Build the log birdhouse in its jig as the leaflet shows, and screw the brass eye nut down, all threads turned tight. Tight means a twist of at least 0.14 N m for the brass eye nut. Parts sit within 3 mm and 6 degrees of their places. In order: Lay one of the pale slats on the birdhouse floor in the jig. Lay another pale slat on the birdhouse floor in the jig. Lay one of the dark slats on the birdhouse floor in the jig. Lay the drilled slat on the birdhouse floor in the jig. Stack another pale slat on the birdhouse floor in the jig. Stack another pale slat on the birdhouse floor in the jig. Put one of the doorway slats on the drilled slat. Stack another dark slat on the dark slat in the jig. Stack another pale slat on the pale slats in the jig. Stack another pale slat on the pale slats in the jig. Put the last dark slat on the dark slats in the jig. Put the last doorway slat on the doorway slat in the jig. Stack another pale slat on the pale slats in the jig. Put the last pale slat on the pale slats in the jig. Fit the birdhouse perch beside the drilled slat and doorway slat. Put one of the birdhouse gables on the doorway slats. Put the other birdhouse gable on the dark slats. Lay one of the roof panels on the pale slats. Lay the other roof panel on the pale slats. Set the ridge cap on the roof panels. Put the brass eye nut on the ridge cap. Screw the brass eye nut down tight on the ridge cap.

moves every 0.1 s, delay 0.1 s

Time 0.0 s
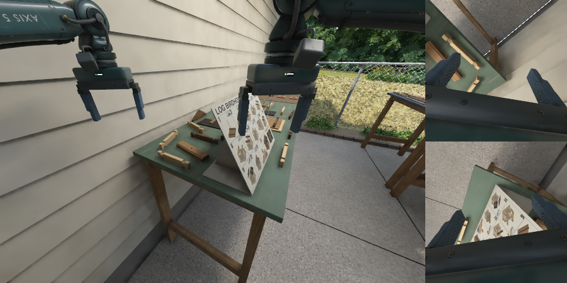C530 R530538318500600501401501488110e593497281 L433541344500600500401500487110e408501275 E493530

hold
R500499500 L500499500
R500495500e500495500 L500495500e500495500
R500489500e500489500 L500489500e500489500
R500484500e500483500 L500484500e500483500
R500480500e500480500 L500480500e500480500
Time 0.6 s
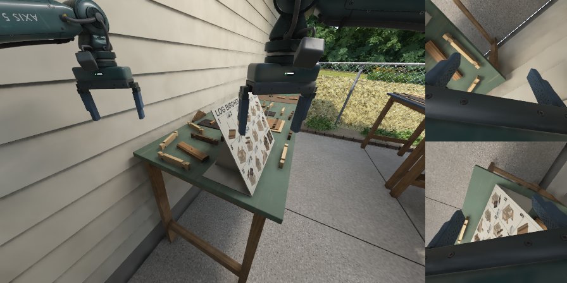C530 R530537318500600501401501488110e593497281 L433541344500600500401500487110e408501275 E493530

R500476500e499478500 L500476500e501478500
R500473500e499478500 L500473500e502478500
R500476500e499479500 L500476500e501479500
R500479500e500479500 L500479500e500480500
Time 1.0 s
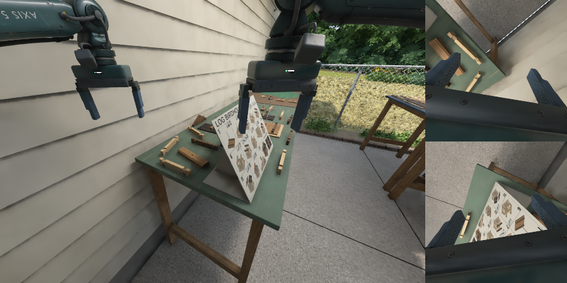C530 R530536318500600501401500488110e593495281 L433539344500600500401500487110e408500275 E493530

R500480500e500479500 L500480500e500479500
R500479500e500479500 L500479500e500479500
R500480500e500479500 L500480500e500479500
R500480500e500479500 L500480500e500479500
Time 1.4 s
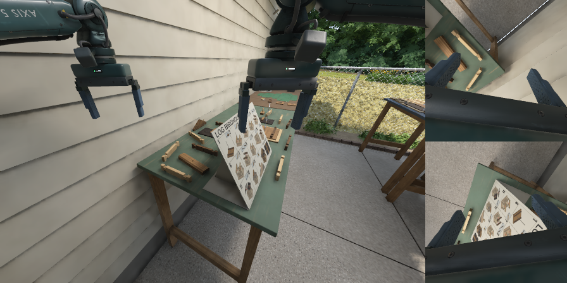C530 R530536318500600501401500488110e593496281 L433539344500600500401500487110e408501275 E493530

R500481500e500479500 L500480500e499479500
R500479500e500479500 L500479500e500479500
R500478500e500479500 L500479500e500479500
R500479500e500479500 L500480500e500479500
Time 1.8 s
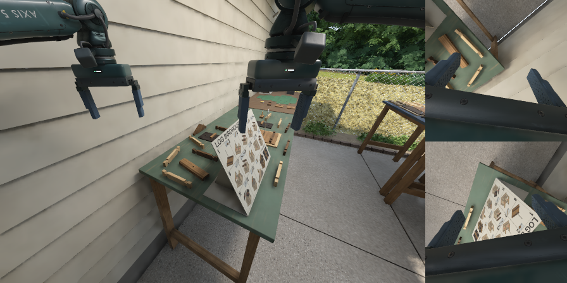C530 R530536318500600501401501488110e593496281 L433540344500600500401500487110e408501275 E493530

R500480500e500479500 L500479500e500479500
R500480500e500480500 L500479500e500479500
R500480500e500480500 L500479500e500480500
R500480500e500480500 L500480500e500480500
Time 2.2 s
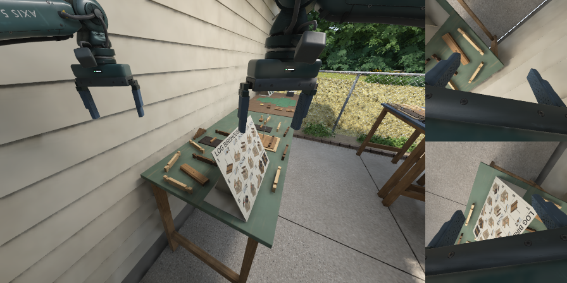C530 R530536318500600501401501488110e593495281 L433539344500600500401500487110e408500275 E493530

R500480500e500480500 L500480500e500480500
R500480500e500480500 L500481500e500480500
R500481500e501480500 L500481500e499480500
R500480500e501479500 L500481500e499479500
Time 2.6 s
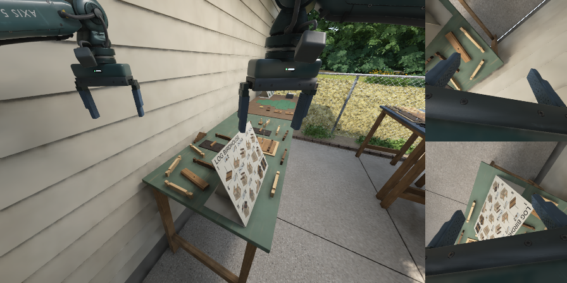C530 R530536318500600501401500488110e593496281 L433539344500600500401500487110e408501275 E493530

R500482500e501479500 L500482500e498479500
R500486500e501482500 L500486500e498482500
R500492500e501489500 L500491500e499489500
hold
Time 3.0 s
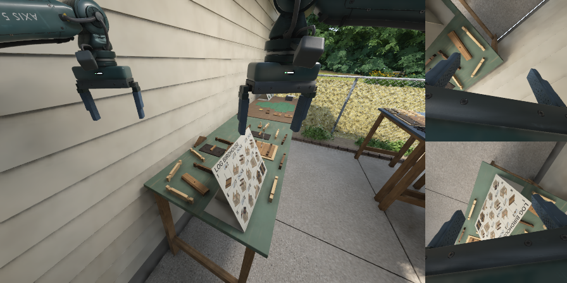C530 R530537318501600501401501488110e593497281 L433541344500600500401500487110e408501275 E493530

hold
R500499500
hold
hold
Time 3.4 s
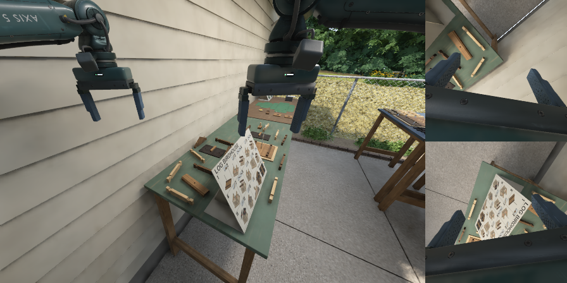C530 R530538318500600501401501488110e593497281 L433541344500600500401500487110e408501275 E493530

L501503501500496500460
L503507502499491500460
L505515503497482499460
L507521504497474498460
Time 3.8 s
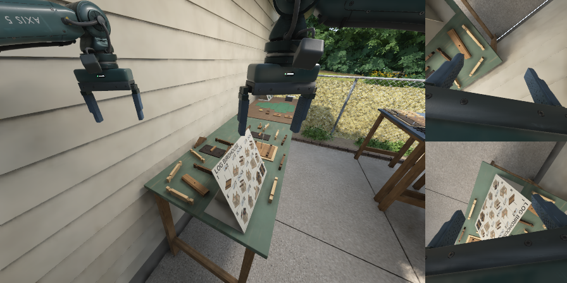C530 R530538318500600501401501488110e593497281 L433543345500600499402500481095e408501276 E493530

L508526506496468498460
L509528507496464498460e505506508
L510529507496462497464e501509508
L511529507497462496500e496513508
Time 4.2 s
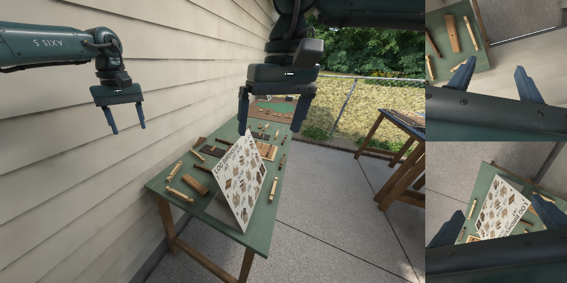C530 R530538318500600501401501488110e593497281 L437553347504600495419500441059e409504279 E493530

L510529507497463496500e493517508
L510529508498463496500e492516506
L511529508499462495500
L511529508499462495500
